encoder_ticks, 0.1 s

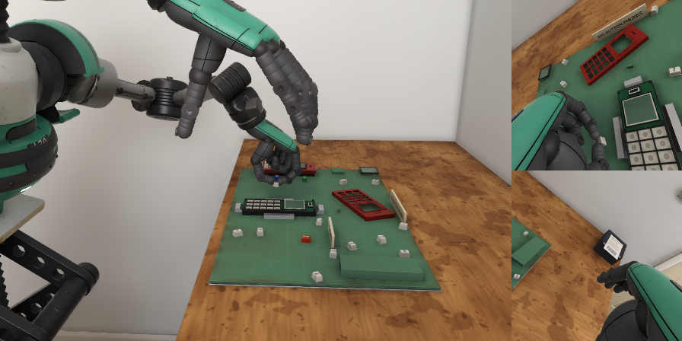R joints 6 121 34 119 102 -66 46, 496 -249 256, 0 0 -100, 100 0 0, 96, tips 15 -12 123, 21 106 124, 4 106 125, -13 107 122, -28 104 102. L joints 70 54 -55 122 45 -98 74, 517 197 36, -9 -3 -100, -93 -35 9, 0, tips 18 -35 106, 19 -55 108, 7 -44 66, -10 -41 59, -22 -41 53. Torso joints 149. Base. Camera 540 -726 365, -6 95 -31, 100 7 0
2113,3426,2432,3397,3208,1296,2575,96,15,-12,123,21,106,124,4,106,125,-13,107,122,-28,104,102,2849,2661,1419,3437,2556,928,2891,0,18,-35,106,19,-55,108,7,-44,66,-10,-41,59,-22,-41,53,149,0,0,2048

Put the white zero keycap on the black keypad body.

2113,3426,2432,3397,3208,1296,2575,96,15,-12,123,21,106,124,4,106,125,-13,107,122,-28,104,102,2856,2662,1403,3486,2597,953,2840,0,18,-38,105,19,-52,107,7,-44,66,-10,-41,60,-22,-41,54,149,0,0,2048
